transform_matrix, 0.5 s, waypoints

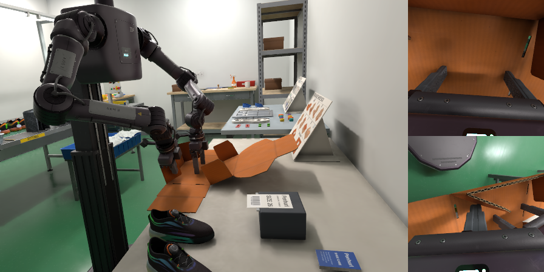R 309 -91 849, 0 47 -89, -2 88 47, 0. L 375 48 815, 4 0 -100, -2 100 0, 110. Base. Camera 675 -1042 1224, -24 94 -23, 97 23 -7
right matrix: -1.000 -0.015 0.001 0.309 -0.013 0.885 0.465 -0.091 -0.008 0.465 -0.885 0.849; gripper: 0.000
left matrix: -0.999 -0.019 0.038 0.375 -0.019 1.000 0.001 0.048 -0.038 0.000 -0.999 0.815; gripper: 0.110
base: 0.000 0.000 0.000

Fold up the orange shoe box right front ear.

right matrix: -0.998 -0.016 -0.069 0.296 -0.046 0.886 0.462 -0.081 0.053 0.464 -0.884 0.844
left matrix: -0.999 -0.018 0.050 0.376 -0.018 1.000 0.001 0.048 -0.050 0.000 -0.999 0.803
